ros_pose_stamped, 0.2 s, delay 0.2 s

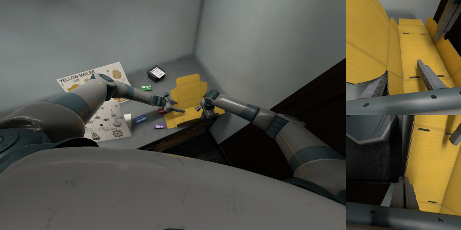R 539 -141 44, -3 -1 -100, 89 45 -3, 2. L 607 29 32, 24 -78 -58, -87 -44 24, 72. Base. Camera 118 11 874, 44 8 -90, 18 -98 0
right_pose: {position: {x: 0.5388, y: -0.1410, z: 0.0441}, orientation: {x: -0.523, y: -0.852, z: 0.013, w: 0.009}}
right_gripper: {position: 0.0021}
left_pose: {position: {x: 0.6072, y: 0.0291, z: 0.0319}, orientation: {x: 0.784, y: -0.417, z: 0.325, w: 0.327}}
left_gripper: {position: 0.0722}
base: {forward: 0.0000, left: 0.0000, turn_left: 0.000}

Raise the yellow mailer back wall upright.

right_pose: {position: {x: 0.5390, y: -0.1407, z: 0.0440}, orientation: {x: -0.521, y: -0.853, z: 0.015, w: 0.009}}
right_gripper: {position: 0.0003}
left_pose: {position: {x: 0.6098, y: 0.0304, z: 0.0305}, orientation: {x: 0.783, y: -0.417, z: 0.324, w: 0.328}}
left_gripper: {position: 0.0322}
